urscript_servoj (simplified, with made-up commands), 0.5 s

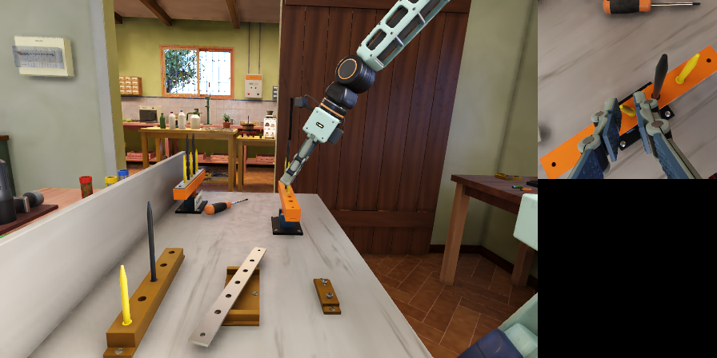R joints 63 29 29 115 3 14 -33, 507 -296 139, 49 -8 -87, -17 -99 0, 18. Torso joints 346. Base. Camera 457 424 293, 14 -97 -22, -99 -15 3
servoj([1.0985, 0.4994, 0.5127, 2.0017, 0.0531, 0.2403, -0.5764])
rq_move(221)
set_torso([0.346])
set_base([0.000, 0.000, 0.0000])

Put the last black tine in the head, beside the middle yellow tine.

servoj([1.1597, 0.4648, 0.5599, 2.0266, 0.0666, 0.2619, -0.6068])
rq_move(220)
